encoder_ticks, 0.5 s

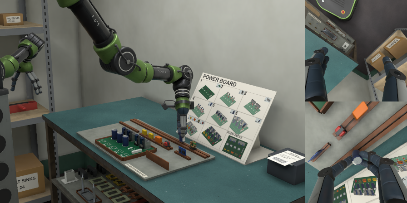R joints 6 29 49 -29 -105 -47, 576 -329 68, 2 -1 -100, 76 65 2, 14, tips 0 -15 144, 12 17 146, -12 16 146. L joints 25 -13 120 -41 -100 -105, 324 411 175, 0 0 -100, -35 94 0, 126, tips 0 75 145, 12 -74 147, -12 -74 147. Torso joints 786. Base. Camera -685 -1256 654, 73 63 -28, 65 -76 0
2121,2382,2606,1715,859,1508,14,0,-15,144,12,17,146,-12,16,146,2333,1904,3412,1587,911,857,126,0,75,145,12,-74,147,-12,-74,147,786,0,0,2048

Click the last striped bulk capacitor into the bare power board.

2110,2115,3029,1805,914,1748,0,0,4,135,12,-1,140,-12,-1,139,2333,1904,3412,1587,911,857,126,0,75,145,12,-74,147,-12,-74,147,786,0,0,2048
